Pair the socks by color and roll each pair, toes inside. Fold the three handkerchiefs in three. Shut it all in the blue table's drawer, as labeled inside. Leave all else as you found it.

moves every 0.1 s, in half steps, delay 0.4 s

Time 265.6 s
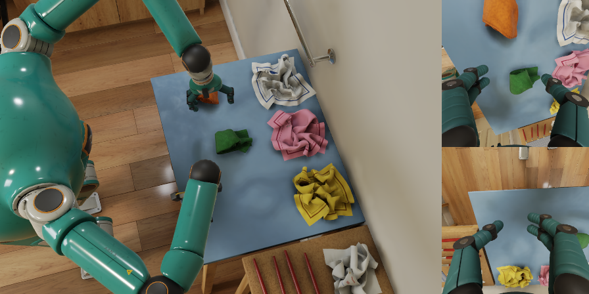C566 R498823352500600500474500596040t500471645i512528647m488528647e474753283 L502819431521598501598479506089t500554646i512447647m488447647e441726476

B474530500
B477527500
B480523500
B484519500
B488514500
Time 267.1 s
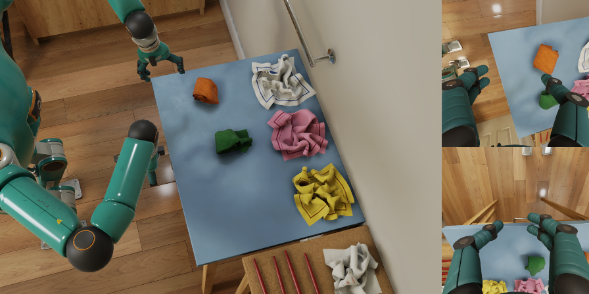C566 R465823373500600500474500596040t500471645i512528647m488528647e443753303 L470819453521598501598479506089t500554646i512447647m488447647e411726497

R496562498515528493500t500500501i500500501m500501500
R496562498515530493500m500501500
R498558499514530492500i500501500
R497552501515530490500
R497542501516530491500
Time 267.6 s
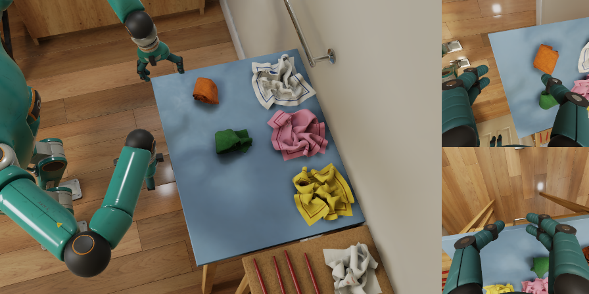C566 R465833374505600507489493599033t500474645i512525646m488525646e441757299 L470819453521598501598479506089t500554646i512447647m488447647e410726497

R496536500516530491500
R497530501516530491500
R496528503516528491500
R496526503516528491500
R496522503516530491500e495514493
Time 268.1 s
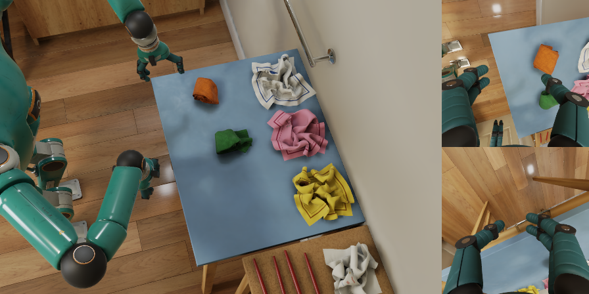C566 R465847374517597518516479596036t500473646i512526646m488526647e438763295 L470819453521598501598479506089t500554646i512447647m488447647e410726497

R495522504516530491500
R495520504516530491500
R495520504516530491500
R495518504516530491500
R494518506516530491500
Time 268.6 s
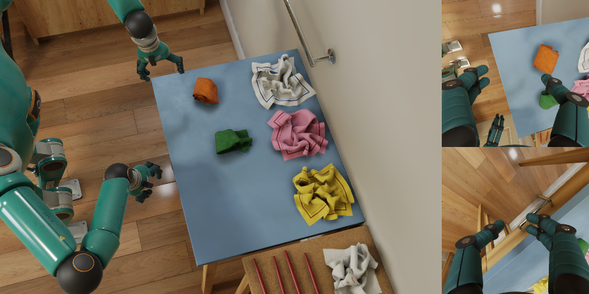C566 R464854374532591526538462584036t500473646i512526646m488526647e437768293 L470819453521598501598479506089t500554646i512447647m488447647e410726497

R494516506516530491500
R494516506516530491500
R495514509515528490500
R495514509515530490500
R496512507516530491500
